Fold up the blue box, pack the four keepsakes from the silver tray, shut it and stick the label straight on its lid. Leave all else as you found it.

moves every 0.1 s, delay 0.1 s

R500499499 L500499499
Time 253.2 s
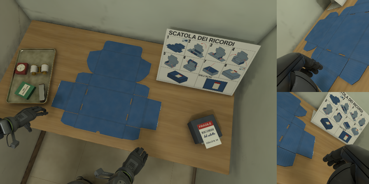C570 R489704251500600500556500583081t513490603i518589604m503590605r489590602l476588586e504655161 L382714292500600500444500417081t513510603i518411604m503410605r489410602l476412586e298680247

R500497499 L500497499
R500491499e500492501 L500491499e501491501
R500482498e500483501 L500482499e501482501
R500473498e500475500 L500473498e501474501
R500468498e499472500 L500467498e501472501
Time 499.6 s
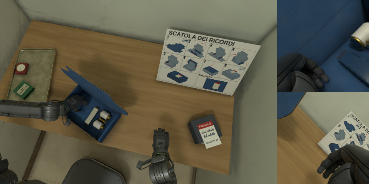C570 R515718274502598520509479598026t512520605i518558605m503559605r489559602l477561592e537706176 L421742316505600499437503423030t513483605i518439606m503441606r489440603l476439592e329686294

L477453504505500493500t500518500i500482500m500483500r501485501l500482497
L461468510504499495500t500517499i500483499m500480499r500482500l501485495
L448485515t500517497i500484497m500480498r500481498l501488494
L442495517501499500500t500511497r500486497
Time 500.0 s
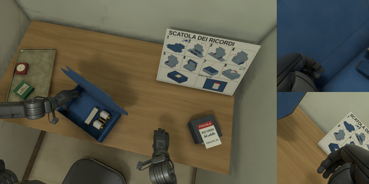C570 R515718274502598521508479597026t512520605i518558605m503559605r489559602l477561592e537706176 L413727318513599505438512423075t513505604i518416605m503418606r490418603l476417589e320683287

L440501518501499501500l500495497
L439503518501498502500i500498499
L439503518501498502500l500498498
L440503517501498502500
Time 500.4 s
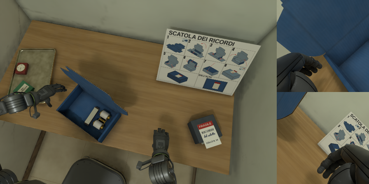C570 R515718274502598521508479597026t512520605i518558605m503559605r489559602l477561592e537706176 L392727325512599506439512422081t513513602i518408603m503407604r490407601l477411585e305692275

L440503517
L440503517501499502500l500499499
L440503518501498502500
L440503518l499499499e490518476
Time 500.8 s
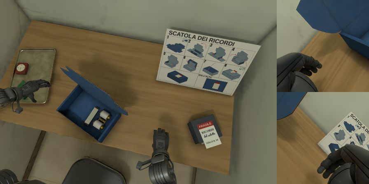C570 R515718274502598521508479597026t512520605i518558605m503559605r489559602l477561592e537706176 L371728331511599507440512421081t512513602i518408603m503407604r490407600l478413586e297700263

L440503518501498502500l499499499
L440502517501499502500
L440503517501499503500
L444502516l500497498
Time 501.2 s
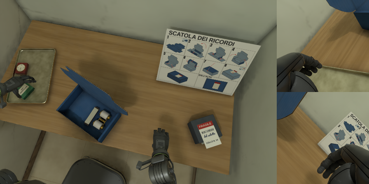C570 R515718274502598521508479597026t512520605i518558605m503559605r489559602l477561592e537706176 L350729337509599508441512420081t512513602i518408603m503407604r490407600l477415587e293705255

L461502511
L480500505500499501500
Ll499497498
hold
